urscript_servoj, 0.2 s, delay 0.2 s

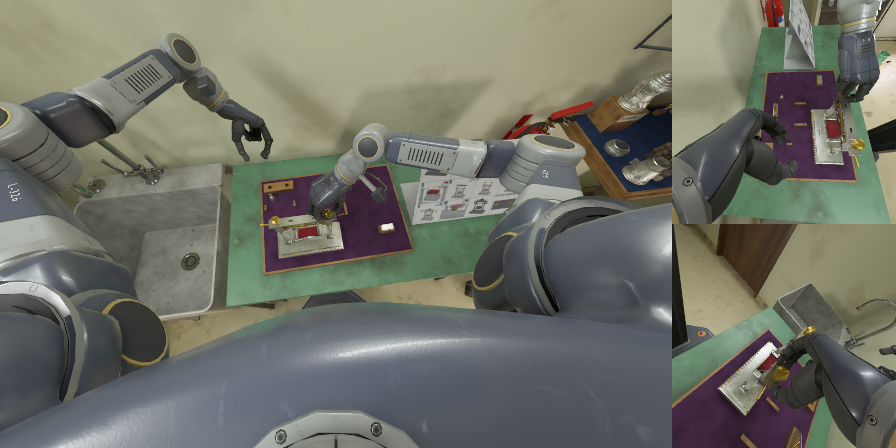R joints 40 67 -102 98 94 -58 -54, 366 -30 252, 1 -1 -100, -27 96 -1, 31, tips 15 24 124, 24 70 126, 7 69 125, -10 40 66, -21 40 59. L joints 27 87 -102 49 126 -81 -40, 530 145 332, -51 10 -86, -34 89 30, 32, tips 15 -23 124, 23 -70 126, 7 -70 125, -10 -40 66, -22 -39 60. Torso joints 807. Base. Head -9 67. Camera 92 -9 824, 38 -6 -92, -15 -99 0
servoj([0.7025, 1.1687, -1.7784, 1.7035, 1.6452, -1.0046, -0.9493]) # right
rq_move(172) # right
set_thumb([0.015, 0.024, 0.124]) # right
set_index([0.024, 0.070, 0.126]) # right
set_middle([0.007, 0.069, 0.125]) # right
set_ring([-0.010, 0.040, 0.066]) # right
set_little([-0.021, 0.040, 0.059]) # right
servoj([0.4670, 1.5257, -1.7836, 0.8608, 2.2039, -1.4155, -0.6943]) # left
rq_move(170) # left
set_thumb([0.015, -0.023, 0.124]) # left
set_index([0.023, -0.070, 0.126]) # left
set_middle([0.007, -0.070, 0.125]) # left
set_ring([-0.010, -0.040, 0.066]) # left
set_little([-0.022, -0.039, 0.060]) # left
set_torso([0.807])
set_base([0.000, 0.000, 0.0000])
set_head([-0.1544, 1.1745])

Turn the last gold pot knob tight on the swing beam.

servoj([0.4353, 1.2008, -1.6850, 1.4206, 1.8644, -1.3986, -1.6123]) # right
rq_move(170) # right
set_thumb([0.015, 0.023, 0.125]) # right
set_middle([0.007, 0.070, 0.125]) # right
servoj([0.4676, 1.5231, -1.7846, 0.8611, 2.2029, -1.4130, -0.6955]) # left
set_thumb([0.015, -0.022, 0.124]) # left
set_ring([-0.010, -0.041, 0.066]) # left
set_torso([0.809])
set_head([-0.1542, 1.1734])
